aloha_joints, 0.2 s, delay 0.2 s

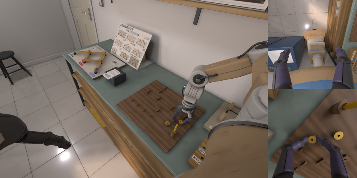R joints 84 83 -123 103 -51 -9 63, 231 -520 25, 0 0 -100, 72 70 0, 19, tips 0 -19 145, 0 17 146. L joints 127 2 -90 105 -81 36 -74, 284 48 350, -1 0 -100, 0 -100 0, 126, tips 0 75 146, 0 -74 147. Torso joints 586. Base. Head -40 42. Camera 80 -57 642, 57 -48 -67, -64 -77 0
[2.213, 0.032, -1.570, 1.829, -1.407, 0.624, -1.290, 1.00, 0.000, 0.075, 0.146, 0.000, -0.074, 0.147, 1.472, 1.444, -2.153, 1.801, -0.894, -0.165, 1.104, 0.15, 0.000, -0.019, 0.145, 0.000, 0.017, 0.146, 0.586, 0.000, 0.000, 0.000, -0.700, 0.735]

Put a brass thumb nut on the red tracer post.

[2.213, 0.032, -1.569, 1.830, -1.407, 0.623, -1.288, 1.00, 0.000, 0.075, 0.146, 0.000, -0.074, 0.147, 1.557, 1.514, -2.083, 1.878, -1.053, -0.162, 1.121, 0.04, 0.000, -0.009, 0.142, 0.000, 0.003, 0.141, 0.586, 0.000, 0.000, 0.000, -0.698, 0.735]
